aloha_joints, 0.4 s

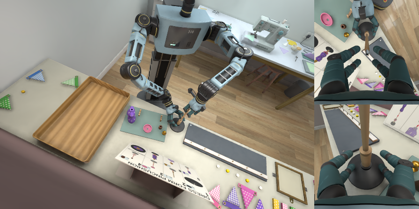R joints 65 22 -123 92 -28 -51 -150, 508 7 48, 79 44 -43, 49 -87 0, 59, tips 19 -38 131, 19 37 131, -19 38 131, -19 -37 131. L joints 97 10 -101 69 -80 84 168, 532 17 250, 0 0 -100, -35 94 0, 27, tips 19 22 131, 19 -22 131, -19 -22 131, -19 22 131. Torso joints 782. Base. Camera 865 -350 937, -49 21 -85, 14 98 16
[1.697, 0.183, -1.757, 1.211, -1.397, 1.462, 2.932, 0.25, 0.019, 0.022, 0.131, 0.019, -0.022, 0.131, -0.019, -0.022, 0.131, -0.019, 0.022, 0.131, 1.131, 0.389, -2.154, 1.604, -0.493, -0.890, -2.622, 0.53, 0.019, -0.038, 0.131, 0.019, 0.037, 0.131, -0.019, 0.038, 0.131, -0.019, -0.037, 0.131, 0.782, 0.000, 0.000, 0.000]

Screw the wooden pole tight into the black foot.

[1.695, 0.179, -1.757, 1.201, -1.396, 1.463, 2.925, 0.25, 0.019, 0.022, 0.131, 0.019, -0.022, 0.131, -0.019, -0.022, 0.131, -0.019, 0.022, 0.131, 1.097, 0.361, -2.152, 1.533, -0.521, -0.867, -2.591, 0.53, 0.019, -0.038, 0.131, 0.019, 0.038, 0.131, -0.019, 0.038, 0.131, -0.019, -0.037, 0.131, 0.782, 0.000, 0.000, 0.000]
